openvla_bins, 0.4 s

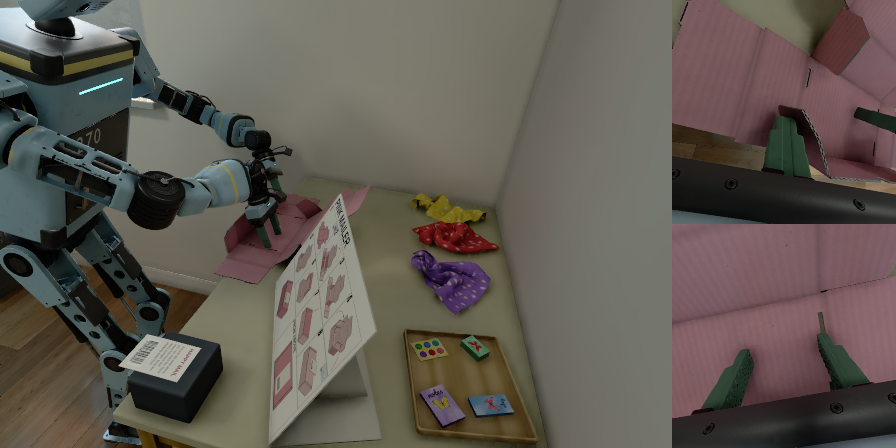R -191 40 1152, 24 87 43, -25 48 -84, 68. L -193 -97 1325, 37 93 -1, -19 6 -98, 0. Base. Camera 652, 7 -86 -51

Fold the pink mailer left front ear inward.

128 128 128 128 128 128 157 130 138 96 137 125 174 0 128 128 128
